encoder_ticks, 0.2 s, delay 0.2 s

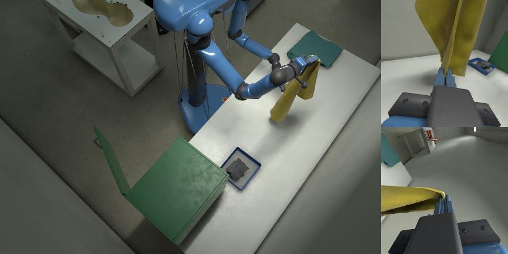R joints 2 52 107 71 -90 -110, 611 -25 1481, 34 93 -12, 4 11 99, 3. L joints 0 -12 103 80 -41 -82, 529 73 1001, 75 -65 -11, -65 -76 0, 7. Torso joints 757. Base. Camera 708 -1012 2608, -27 29 -92, 78 63 -3
2073,2635,3270,2856,1024,798,3,2052,1914,3215,2955,1576,1117,7,757,0,0,2048

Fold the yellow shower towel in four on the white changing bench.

2073,2635,3271,2856,1024,797,0,2052,1913,3215,2955,1576,1117,7,757,0,0,2048
